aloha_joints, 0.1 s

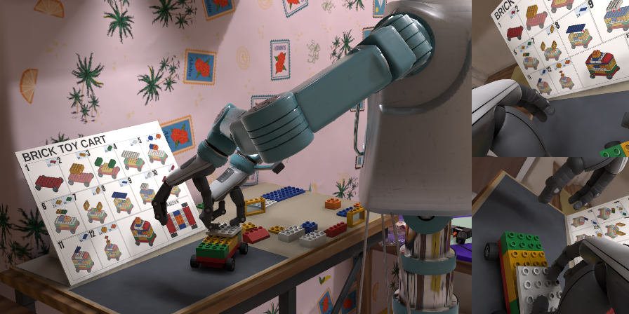R joints 56 -3 -85 75 30 -56 38, 430 153 72, 0 0 -100, 69 72 -1, 15, tips 21 25 107, 21 67 109, 6 45 63. L joints 56 58 -76 119 27 -78 85, 461 280 136, 0 0 -100, -94 -34 0, 74, tips 15 -2 125, 24 -91 125, 6 -91 125. Torso joints 383. Base. Camera -130 1506 585, 35 -91 -23, -93 -36 -2
[0.984, 1.014, -1.320, 2.069, 0.471, -1.367, 1.488, 0.77, 0.015, -0.002, 0.125, 0.024, -0.091, 0.125, 0.006, -0.091, 0.125, 0.986, -0.051, -1.477, 1.305, 0.522, -0.978, 0.670, 0.16, 0.021, 0.025, 0.107, 0.021, 0.067, 0.109, 0.006, 0.045, 0.063, 0.383, 0.000, 0.000, 0.000]

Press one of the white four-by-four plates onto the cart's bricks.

[0.984, 1.014, -1.320, 2.069, 0.472, -1.367, 1.488, 0.78, 0.015, -0.001, 0.124, 0.024, -0.091, 0.125, 0.006, -0.092, 0.125, 0.990, -0.053, -1.478, 1.298, 0.535, -0.971, 0.652, 0.00, 0.023, 0.045, 0.098, 0.021, 0.049, 0.099, 0.006, 0.045, 0.063, 0.383, 0.000, 0.000, 0.000]
